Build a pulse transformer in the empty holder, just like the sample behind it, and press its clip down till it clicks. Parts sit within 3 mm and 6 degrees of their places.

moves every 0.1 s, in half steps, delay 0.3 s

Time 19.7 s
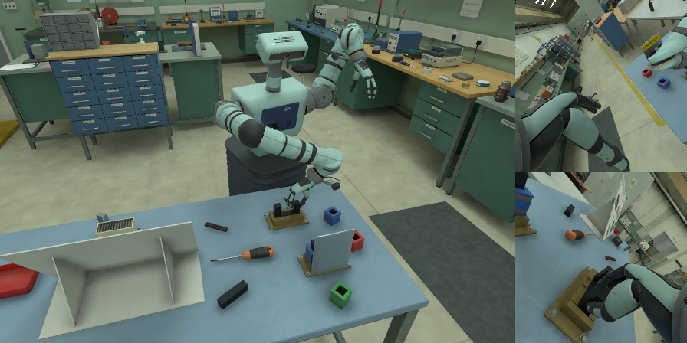C533 R530678467488599500404489476018t514525604i519555605m504556605e492607472 L595598537500600500452500587081t513510603i518411604m503410605e600563630

R497500501t502516495i500488496m501492497
R497498501t500504499i499497499m500498499
Rt500499500i499501500m500501500
R498496504t500499500i499501500m500501500
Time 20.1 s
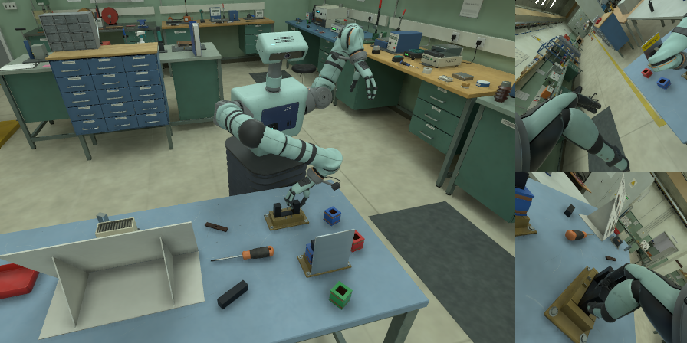C533 R530678467489599499404489476018t514525604i517555605m503556605e492607472 L594598537500600500452500587081t513510603i518411604m503410605e600563630

Rt500498500i500502500m500502500
R497494501t500498500i500502500m500502500
Rt500492500i500506500m500507500
R497494501t499488500i501511500m500511500
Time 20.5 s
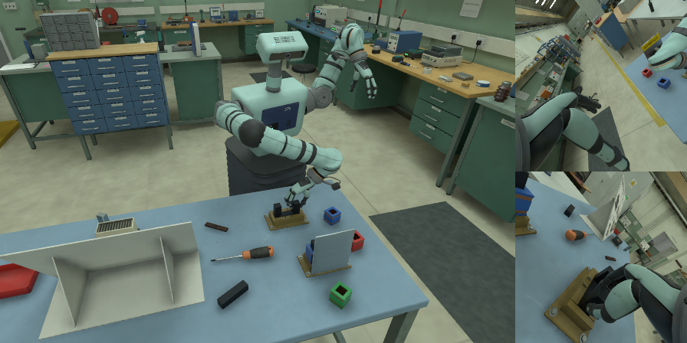C533 R530678467488599500404488476022t514523604i516557605m504558605e492607472 L595598537500600500451500587081t513510603i518411604m503410605e600563630

R497488501t499484501i501515500m500515500
R497470501t499485501i501514500m500513500
R504450500501498498500t500490500
R527438499502492496500
